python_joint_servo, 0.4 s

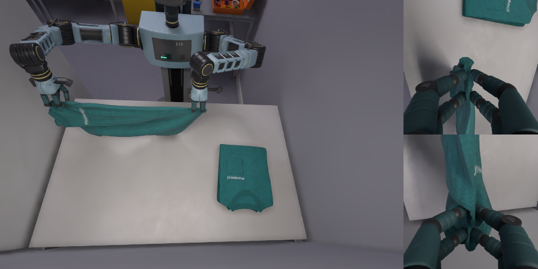R joints 131 66 -106 81 100 -103 14, 496 -432 336, 20 0 -98, 98 0 20, 0, tips 20 -8 131, 19 8 132, -19 6 126, -19 -11 127. L joints 119 34 -89 90 -75 100 58, 496 127 335, 20 0 -98, 98 1 20, 0, tips 19 4 131, 19 -12 131, -19 -13 131, -19 4 132. Torso joints 651. Base. Camera 963 75 1056, -43 9 -90, 1 100 9
right.servo_j([2.293, 1.157, -1.850, 1.410, 1.744, -1.799, 0.244])
right.gripper.move(0.000)
right.move_thumb(0.020, -0.008, 0.131)
right.move_index(0.019, 0.008, 0.132)
right.move_middle(-0.019, 0.006, 0.126)
right.move_ring(-0.019, -0.011, 0.127)
left.servo_j([2.074, 0.594, -1.559, 1.577, -1.317, 1.747, 1.014])
left.gripper.move(0.000)
left.move_thumb(0.019, 0.004, 0.131)
left.move_index(0.019, -0.012, 0.131)
left.move_middle(-0.019, -0.013, 0.131)
left.move_ring(-0.019, 0.004, 0.132)
torso.move(0.651)
base.move(0.000, 0.000, 0.000)

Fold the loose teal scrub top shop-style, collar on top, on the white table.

right.servo_j([2.326, 1.129, -1.834, 1.364, 1.737, -1.810, 0.225])
right.move_thumb(0.019, 0.022, 0.112)
right.move_index(0.019, -0.032, 0.099)
right.move_middle(-0.019, -0.020, 0.108)
right.move_ring(-0.019, 0.016, 0.110)
left.servo_j([2.112, 0.578, -1.540, 1.542, -1.328, 1.765, 0.998])
left.move_thumb(0.019, -0.024, 0.111)
left.move_index(0.019, 0.029, 0.100)
left.move_middle(-0.019, 0.029, 0.101)
left.move_ring(-0.019, -0.037, 0.097)
